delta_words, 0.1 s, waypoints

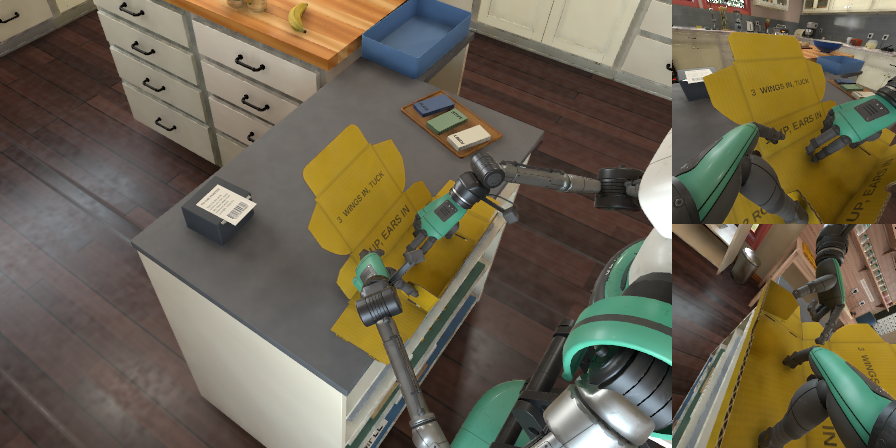R 210 996 784, -13 98 13, -79 -2 -61, 96, tips 16 -12 122, 23 102 126, 6 106 126, -10 40 66, -21 39 59. L 120 952 681, 53 75 40, 60 0 -80, 96, tips 13 13 122, 24 -104 125, 7 -106 125, -10 -40 66, -22 -39 60. Base. Camera 1871, 0 76 65, 100 0 0

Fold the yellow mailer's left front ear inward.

R right 3 down 13 ccw 1 tipright 2 close 9t502505501i501488502m501501500r500500500l499500500 L right 16 down 2 away 27 tipaway 1 cw 1 tipright 1t502497500i501498499m500501501r501499500l501500499 B500499500
